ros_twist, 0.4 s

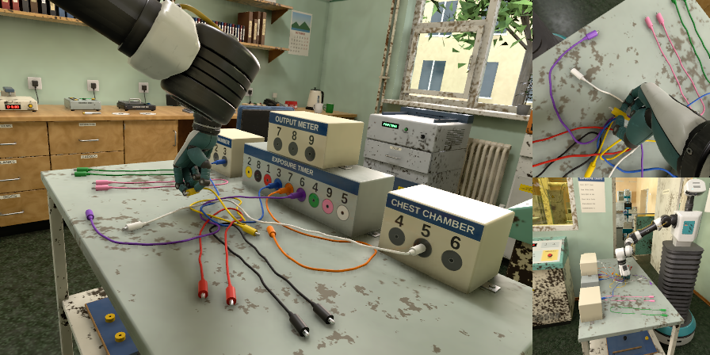R 308 -509 849, -51 -15 -85, 69 53 -50, 1, tips 19 35 106, 18 57 108, 7 45 62, -10 43 55, -22 42 51. Base. Camera -431 -381 1109, 90 -34 -27, -33 -94 8

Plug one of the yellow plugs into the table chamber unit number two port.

twist: {linear: {x: 0.080, y: 0.018, z: 0.026}, angular: {x: -0.38, y: -0.07, z: -1.11}}
gripper: {position: 0.000}
thumb: {thumb_x: 0.000, thumb_y: 0.000, thumb_z: 0.000}
index: {index_x: 0.000, index_y: 0.000, index_z: 0.000}
middle: {middle_x: 0.000, middle_y: 0.000, middle_z: 0.000}
ring: {ring_x: 0.000, ring_y: 0.000, ring_z: 0.000}
little: {little_x: 0.000, little_y: 0.000, little_z: 0.000}
cmd_vel: {linear: {x: 0.000, y: 0.000}, angular: {z: 0.000}}
